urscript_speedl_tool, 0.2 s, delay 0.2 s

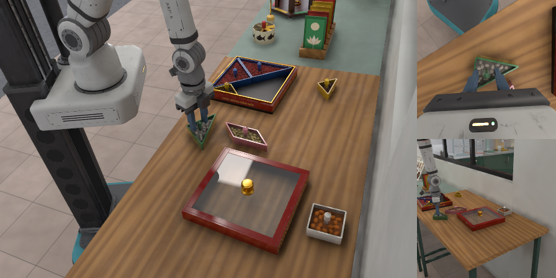R -94 696 858, 0 100 0, 71 -1 71, 36. Camera 741, -6 66 74, 100 9 0

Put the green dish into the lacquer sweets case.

speedl(in_tool([0.000, 0.000, 0.000, 0.00, 0.00, 0.00]), a=5)
rq_move(254)
